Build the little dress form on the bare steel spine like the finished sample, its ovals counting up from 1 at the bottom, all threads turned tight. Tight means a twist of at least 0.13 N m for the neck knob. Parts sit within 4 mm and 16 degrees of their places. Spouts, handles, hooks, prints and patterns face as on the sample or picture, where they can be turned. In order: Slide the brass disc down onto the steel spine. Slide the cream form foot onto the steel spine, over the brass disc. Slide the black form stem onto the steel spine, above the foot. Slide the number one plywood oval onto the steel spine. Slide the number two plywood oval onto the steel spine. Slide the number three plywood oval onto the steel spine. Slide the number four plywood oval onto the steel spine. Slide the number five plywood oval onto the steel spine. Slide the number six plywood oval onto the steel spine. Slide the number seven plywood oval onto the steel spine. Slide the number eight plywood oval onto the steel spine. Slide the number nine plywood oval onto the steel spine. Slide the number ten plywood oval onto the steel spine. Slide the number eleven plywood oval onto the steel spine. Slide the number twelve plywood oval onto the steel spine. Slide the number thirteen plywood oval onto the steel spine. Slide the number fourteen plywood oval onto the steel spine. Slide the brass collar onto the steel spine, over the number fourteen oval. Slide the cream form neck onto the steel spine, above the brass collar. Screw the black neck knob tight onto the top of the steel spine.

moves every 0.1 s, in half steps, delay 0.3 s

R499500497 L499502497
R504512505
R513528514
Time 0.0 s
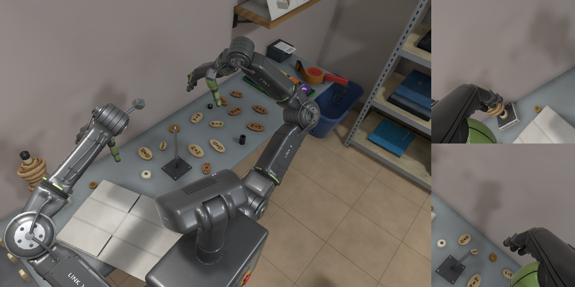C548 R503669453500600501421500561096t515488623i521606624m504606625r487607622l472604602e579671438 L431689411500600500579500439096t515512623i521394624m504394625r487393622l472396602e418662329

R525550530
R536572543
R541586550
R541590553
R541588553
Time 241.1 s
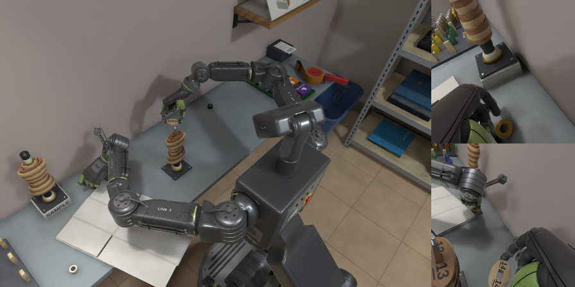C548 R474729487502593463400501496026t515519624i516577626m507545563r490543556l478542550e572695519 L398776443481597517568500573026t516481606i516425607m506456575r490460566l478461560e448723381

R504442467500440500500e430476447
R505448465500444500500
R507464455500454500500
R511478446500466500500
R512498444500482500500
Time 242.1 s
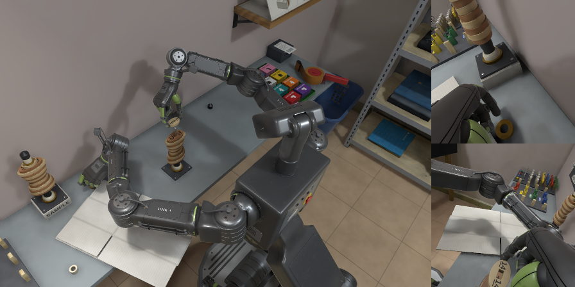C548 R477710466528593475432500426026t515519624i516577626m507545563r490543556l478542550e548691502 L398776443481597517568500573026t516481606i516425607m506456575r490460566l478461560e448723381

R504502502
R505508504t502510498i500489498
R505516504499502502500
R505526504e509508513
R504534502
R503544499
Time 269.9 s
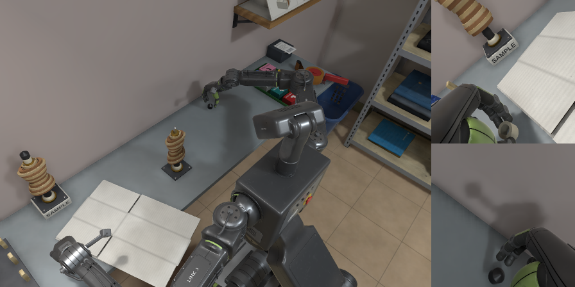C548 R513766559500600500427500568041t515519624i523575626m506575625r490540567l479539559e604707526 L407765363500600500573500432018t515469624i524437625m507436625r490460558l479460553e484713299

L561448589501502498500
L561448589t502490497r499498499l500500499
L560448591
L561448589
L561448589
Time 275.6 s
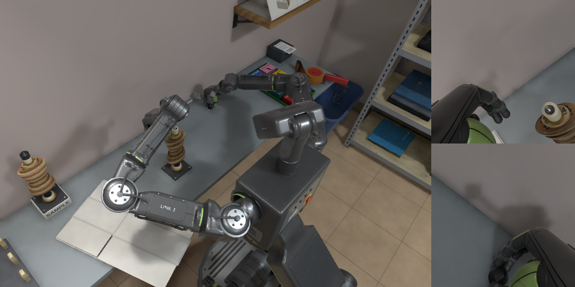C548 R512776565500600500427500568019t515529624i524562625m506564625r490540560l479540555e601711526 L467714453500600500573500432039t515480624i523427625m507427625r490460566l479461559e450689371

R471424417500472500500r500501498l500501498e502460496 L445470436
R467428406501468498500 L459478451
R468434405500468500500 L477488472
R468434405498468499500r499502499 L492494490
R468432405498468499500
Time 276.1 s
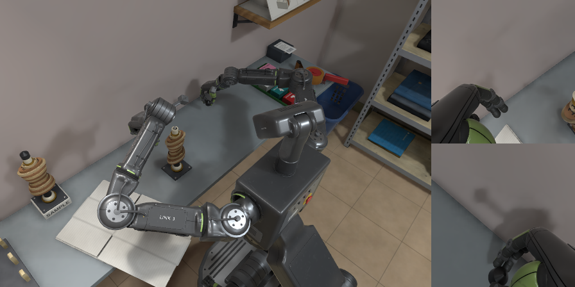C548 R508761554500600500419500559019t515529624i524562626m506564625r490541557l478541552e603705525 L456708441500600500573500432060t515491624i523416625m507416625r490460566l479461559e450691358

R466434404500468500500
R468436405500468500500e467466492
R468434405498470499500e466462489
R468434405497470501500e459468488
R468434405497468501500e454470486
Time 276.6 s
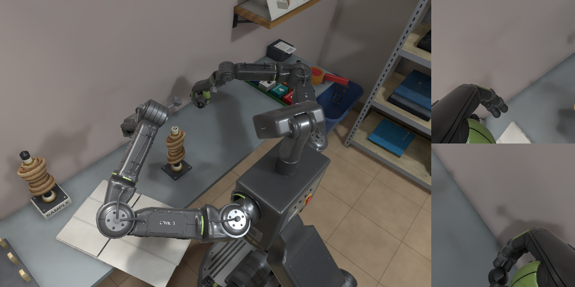C548 R499742528500600501405500532019t515529624i524562625m506564625r490543556l478542551e598698524 L453706438500600500573500432060t515491624i523416625m507416625r490460566l479461559e450692355

R468434405500468500500e451466482
R468434405500468500500e446466478
R466434404500468500500e443468475
R468434405500470500500t502512496e441470469
R468442405497472501500e440472467
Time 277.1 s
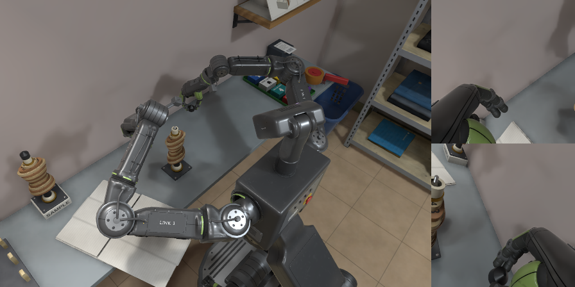C548 R490724501500600500400500502019t515529624i524562625m506564625r490543556l478542551e587688520 L453706438500600500573500432060t515491624i523416625m507416625r490460566l479461559e450692355

R470456405497474501500e441476465
R473478418500482500500e450482469
R480504436500492500500e464490477
R488514459
hold
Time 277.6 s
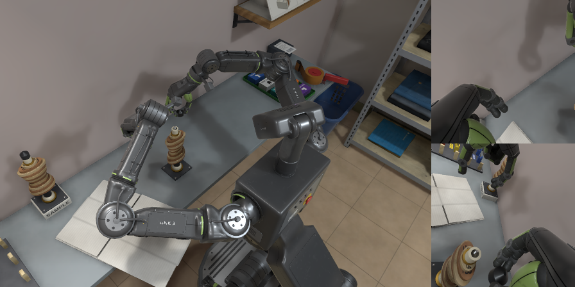C548 R481708475500600500403500474019t516529624i524562626m506564625r490543556l478542551e570680512 L453706438500600500573500432060t515491624i523416625m507416625r490460566l479461559e450692355

R502504496
hold
hold
hold
hold
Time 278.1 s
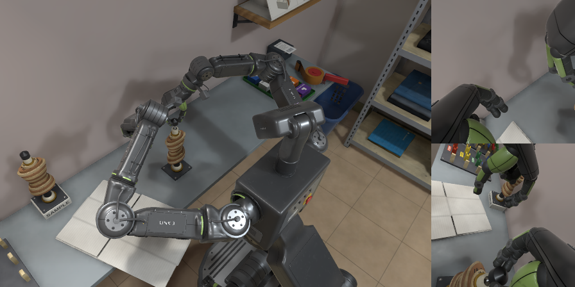C548 R478709466500600500404500471019t516529624i524562626m506564625r490543556l478542551e565678508 L453706438500600500573500432060t515491624i523416625m507416625r490460566l479461559e450692355

L504500502
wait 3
L491504487
L477506472
L460508453
L445512438
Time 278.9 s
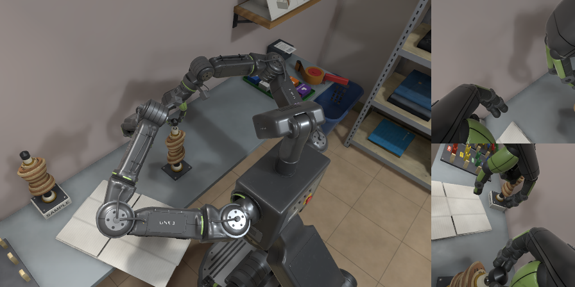C548 R478709466500600500404500471019t516529624i524562626m506564625r490543556l478542551e565678508 L453706438500600500573500432060t515491624i523416625m507416625r490460566l479461559e450691356

L435514429
L435512429e519526429
L437512430
L440512434
R502500501 L453510448
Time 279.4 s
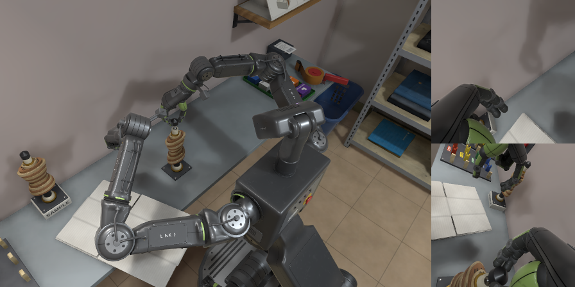C548 R478709466500600500404500471019t516529624i524562626m506564625r490543556l478542551e565678509 L441709425500600500573500432060t515491624i523416625m507416625r490460566l479461559e451698342

L471506467
L488502484
hold
hold
hold
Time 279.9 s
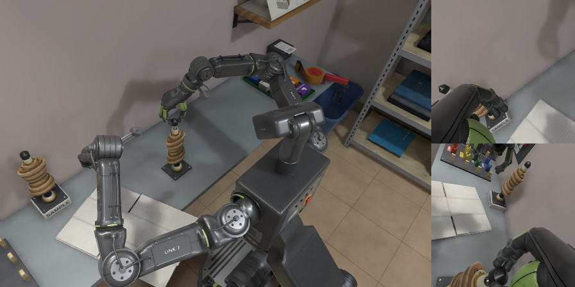C548 R478709466500600500404500471019t516529624i524562626m506564625r490543556l478542551e565678508 L426711409500600500573500432060t515491624i523416625m507416625r490460566l479461559e456703329

hold
Rt502514497i498492498m500493498
R504506500t503520494i498489496m499490496
R504510500t503521493i498488496
R504512502t502522493
R504512502
R504512500501500503500t501518495i498490497m500492497
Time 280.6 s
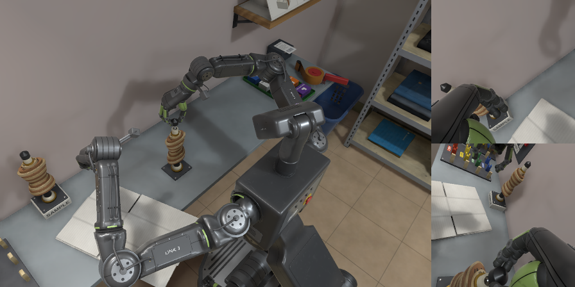C548 R478709465500600500404500471019t516529624i524562626m506564625r490543556l478542551e565679509 L426711409500600500573500432060t515491624i523416625m507416625r490460566l479461559e456704329

R503510499t501515496i498492498m500493498
R502510501500500500500m500494498
R502510501t501514496
R502500501500500500500t501515496
hold
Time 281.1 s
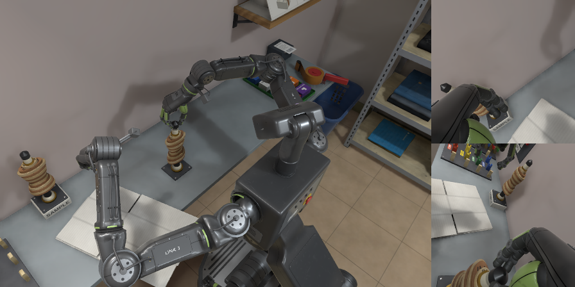C548 R478712466499600500404499471019t516529624i524561626m506563625r490543556l478542551e566680510 L426711409500600500573500432060t515491624i523416625m507416625r490460566l479461559e456704329

hold
hold
hold
hold
hold
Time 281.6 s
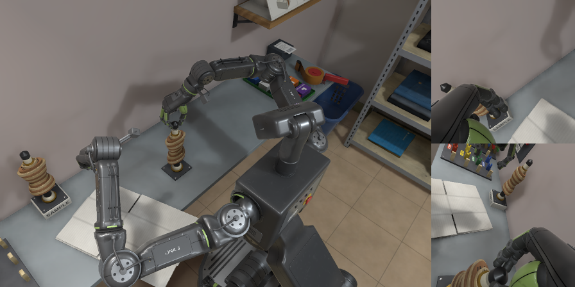C548 R478712466499600500404500471019t516529624i524562626m506564625r490543556l478542551e566680510 L426711409500600500573500432060t515491624i523416625m507416625r490460566l479461559e456704329

R502502501t501513496i499492497
R501504503t500512497
R500506500m500494498
R501506498t500511497i499493498m500495498
R505504498t501513497
R507504499t501514496
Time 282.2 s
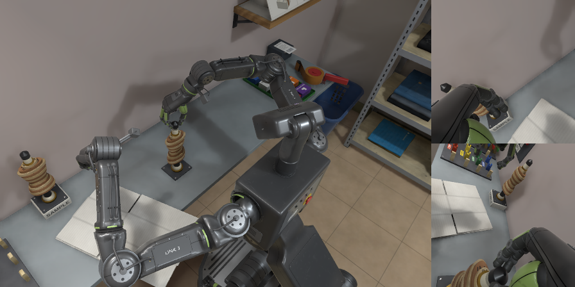C548 R478712466499600500404499471019t516529624i524561626m506563625r490543556l478542551e566680510 L426711409500600500573500432060t515491624i523416625m507416625r490460566l479461559e456704329

R506504501i498493498m500494498
R505504502t502514496i498492497m500492497
R505504504t502515496i498490497
R504504506t502517495m500490496
R502506505t502518495i498489497
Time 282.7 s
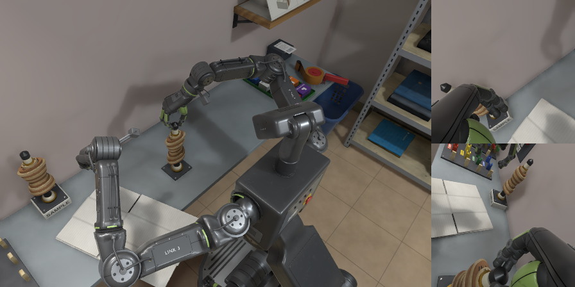C548 R478713465499600500404499471019t515529624i524562626m506564625r490543556l478542551e566681510 L426711409500600500573500432060t515491624i523416625m507416625r490460566l479461559e456704329

R500506504t502517495
R498506504i498489496
R499506502t502516495
R500506500i498491497m500492497
R501506498t501516495m500493497
R503506497t501518495i498491497m500492497
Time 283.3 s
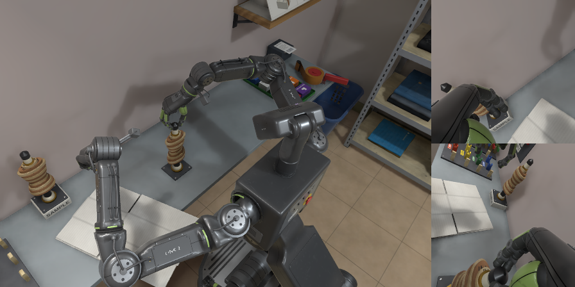C548 R478714466499600500404499471018t516529624i524562626m506564625r490543556l478542551e566681510 L426711409500600500573500432060t515491624i523416625m507416625r490460566l479461559e456704329

Rt502519494
R507506499t502520494i499490497
R509504500
R508504501m499490496
R508506501
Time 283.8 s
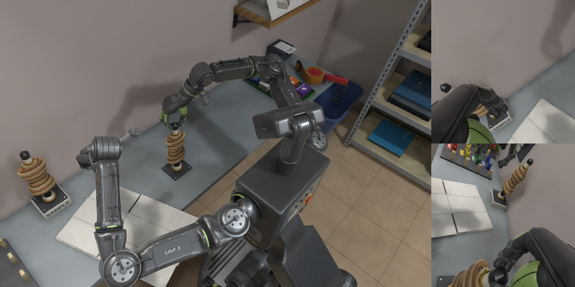C548 R478714465499600500404499471019t515529624i523561625m506563625r490543556l478542551e565681510 L426711409500600500573500432060t515491624i523416625m507416625r490460566l479461559e456704329

R504506502t503517495
R501506503
Rt503516495m500490496
hold
hold
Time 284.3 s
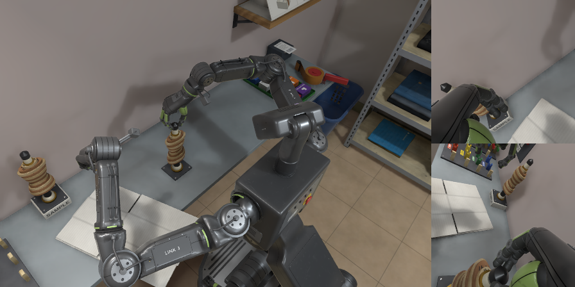C548 R478714465499600500404499471018t515530624i524562626m506564625r490543556l478542551e566681510 L426711409500600500573500432060t515491624i523416625m507416625r490460566l479461559e456704329

R502508501501516498500
R502508501501532498500
R502508501500538500500
R502508501500538500500
R502508501501538498500
R502508501501538498500e497468477
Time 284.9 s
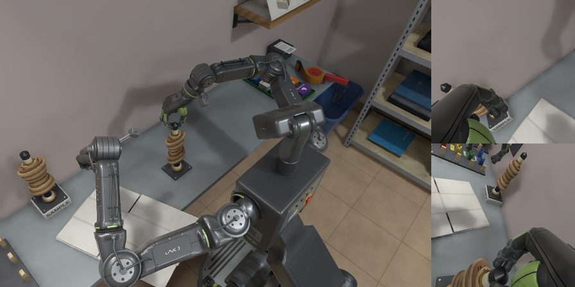C548 R478714465499600500402499482018t515529624i524561626m506564625r490543556l478542551e566679509 L426711409500600500573500432060t515491624i523416625m507416625r490460566l479461559e456704329

R502508501500538500500
R502508501500538500500
R502508501501538498500
R502508501501538498500
R502508501501540498500
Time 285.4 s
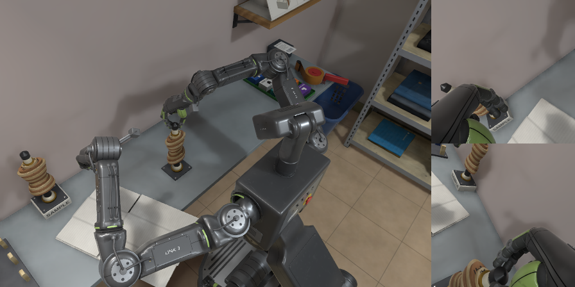C548 R478714465499600500401499517018t515529624i524561626m506564625r490543556l478542551e566671504 L426711409500600500573500432060t515491624i523416625m507416625r490460566l479461559e456704329

R502508501501540498500
R502508501500538500500t503518495e484478467
R502508501500536500500
R502508501501522498500
R502508501501508498500
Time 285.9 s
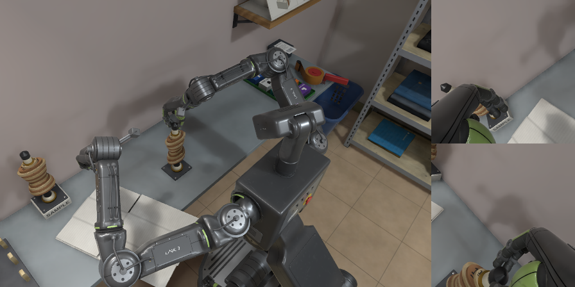C548 R478714466500600500414500551018t515529624i524561626m506564625r490543556l478542551e562665497 L426711409500600500573500432060t515491624i523416625m507416625r490460566l479461559e456704329

hold
hold
R502504501
R502498501
hold
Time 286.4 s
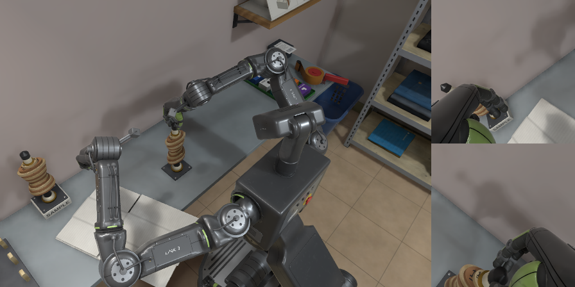C548 R477714466500600500424500565018t516529624i524561626m506563625r490543556l478542551e560662492 L426711409500600500573500432060t515491624i523416625m507416625r490460566l479461559e456704329

hold
Rt502517495m500493497
hold
R504498502t502516496i498491497
Rm500493498
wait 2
Rt502513496i498492497m500494497
Rt501511497i498493498m500495498
Rt501506499i499496499m500497499
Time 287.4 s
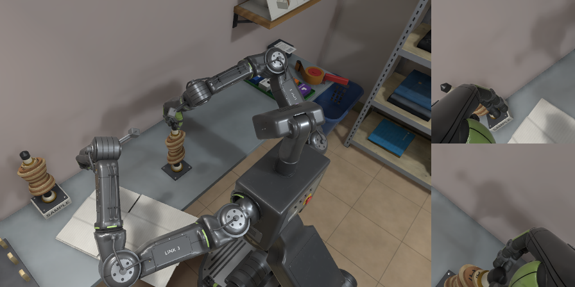C548 R477713466500600500424500565019t516529625i524561626m507564625r490543556l478542551e561662492 L426711409500600500573500432060t515491624i523416625m507416625r490460566l479461559e456704329

R504500502t500501500i501500500m500500501
Rt500498500i500502500m500502500
Rt500496500i500504500m500504500
Rt499492499i500511499m500509499r500499502l500499501
R502500501i500511499r501497503l501497503
R491502500t499497500i500507500m499504500r500498506l501498505
R472506503i499501500r500499504
